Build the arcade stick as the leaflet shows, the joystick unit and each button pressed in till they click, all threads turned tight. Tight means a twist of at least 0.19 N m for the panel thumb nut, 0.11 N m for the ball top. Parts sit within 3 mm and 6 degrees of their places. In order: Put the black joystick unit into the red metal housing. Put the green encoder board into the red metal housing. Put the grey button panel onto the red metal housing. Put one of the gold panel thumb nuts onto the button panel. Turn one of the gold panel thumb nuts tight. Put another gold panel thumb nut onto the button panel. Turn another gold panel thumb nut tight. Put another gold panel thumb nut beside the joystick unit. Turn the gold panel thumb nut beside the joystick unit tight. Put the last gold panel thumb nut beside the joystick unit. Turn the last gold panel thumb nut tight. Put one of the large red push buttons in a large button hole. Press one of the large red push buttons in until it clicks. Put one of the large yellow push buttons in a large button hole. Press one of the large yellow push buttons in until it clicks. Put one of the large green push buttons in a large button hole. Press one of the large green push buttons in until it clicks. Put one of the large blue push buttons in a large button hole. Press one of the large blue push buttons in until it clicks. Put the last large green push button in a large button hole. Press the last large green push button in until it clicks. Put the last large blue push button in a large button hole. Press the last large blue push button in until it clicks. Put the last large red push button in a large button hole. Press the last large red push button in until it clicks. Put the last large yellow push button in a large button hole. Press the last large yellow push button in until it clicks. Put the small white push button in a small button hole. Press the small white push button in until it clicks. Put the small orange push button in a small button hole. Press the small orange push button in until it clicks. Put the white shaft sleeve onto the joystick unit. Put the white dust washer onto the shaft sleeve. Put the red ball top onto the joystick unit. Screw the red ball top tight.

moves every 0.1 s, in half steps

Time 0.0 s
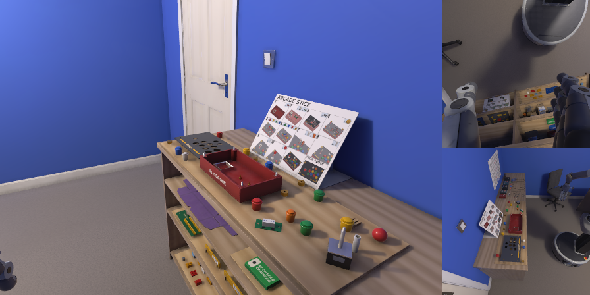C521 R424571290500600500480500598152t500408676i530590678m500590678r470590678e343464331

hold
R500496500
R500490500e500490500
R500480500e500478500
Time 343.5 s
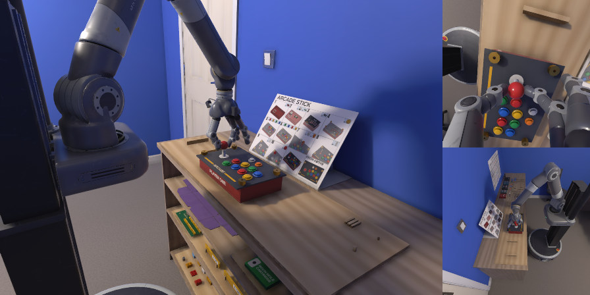C521 R503585484500600500584500554028t500473676i530596676m500524678r470597676e450444442

R502500499500612500500
R502500499500612500500
R501500497500610500500
R501500497500612500500
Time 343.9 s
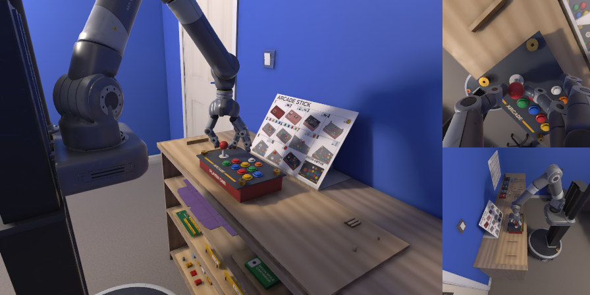C521 R503585484500600500596500472028t500473676i530595676m500524678r470595676e445445447

R501500497500612500500
R501500497500612500500e467514534
R501500497500610500500
R499500498498610501500
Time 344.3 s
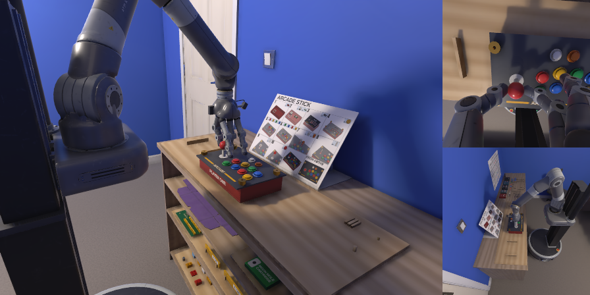C521 R503585484500600501541501409028t500472676i530595676m500524678r470595676e438448454

R499500498498612501500
R499500498499612498500
R499500498499610498500
R499500498500596500500
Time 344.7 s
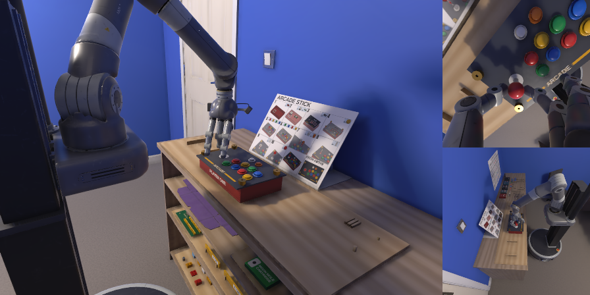C521 R503585483500600500457500410028t500472676i530595676m500524678r470595676e430453462

R500500500500578500500
R500500500500550500500
R498498501500520500500
hold
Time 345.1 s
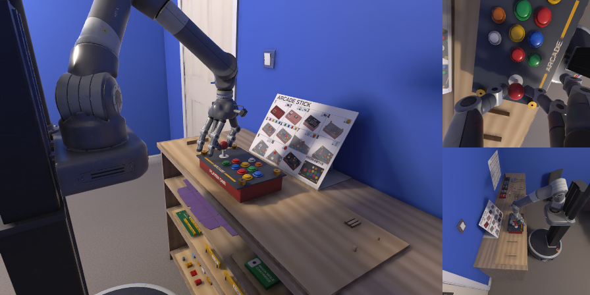C521 R503585483500600500426500433028t500473676i530595676m500524678r470595676e426456466

R498500501
hold
R498500501500506500500
R498500501500514500500
R498498501500520500500
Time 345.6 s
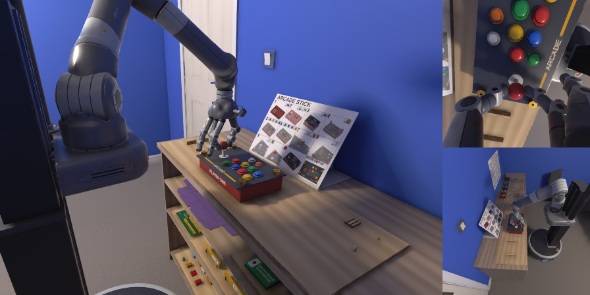C521 R503585483500600500423500436028t500473676i530595676m500524678r470595676e425457467

R500500500500520500500
R500500500500514500500
R500500500500508500500
hold
